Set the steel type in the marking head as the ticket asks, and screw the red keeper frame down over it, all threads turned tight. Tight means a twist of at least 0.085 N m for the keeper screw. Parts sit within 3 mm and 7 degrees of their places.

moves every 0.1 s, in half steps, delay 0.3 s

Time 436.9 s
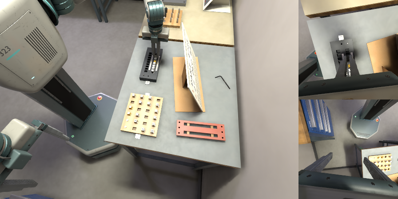C563 R420620263500600500544500590128e367570199 L500674410500600500598500480011e476589489

hold
L497502501
hold
hold
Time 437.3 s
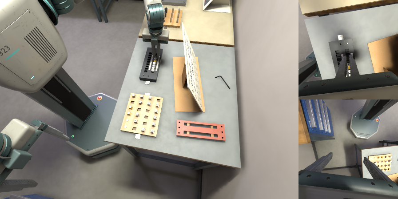C563 R420620263500600500544500590128e367570199 L500677409500600500598500480011e476589489

L497498501500500500511
hold
hold
hold
L498488499
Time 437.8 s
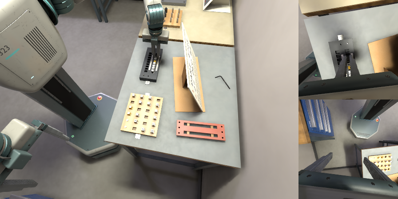C563 R419620263500600500544500590128e367570198 L500677410500600500598500480022e476589489

L498472499
L497458493
L493454481
L486462455
L476476423
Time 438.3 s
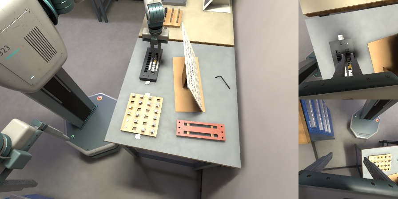C563 R420620263500600500544500590128e367570198 L500675409500600500598500480022e476589489

L467490396e577504416
L463498379e588506395
L462500374e588506388
L460500373e584510376
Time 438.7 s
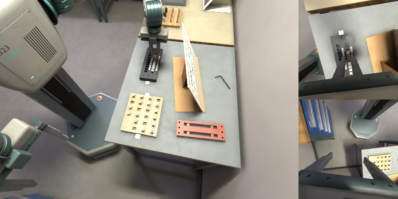C563 R419620263500600500544500590128e367570198 L498669402500600500598500480022e479588486

L459500372e579508373
L459502372
L460502373
L460502373
